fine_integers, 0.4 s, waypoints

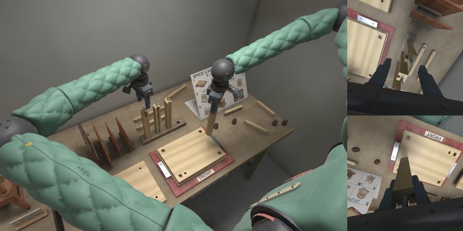R 589 -157 323, 0 0 -100, -52 85 0, 30. L 793 104 321, 0 0 -100, 99 15 0, 56. Base. Camera 128 357 998, 57 -36 -74, -53 -85 1
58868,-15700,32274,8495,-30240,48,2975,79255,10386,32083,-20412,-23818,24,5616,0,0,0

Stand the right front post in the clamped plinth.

50415,-17400,29557,1475,-31336,-8,1956,81134,9728,28920,-22121,-22380,20,5616,-11,-46,-3
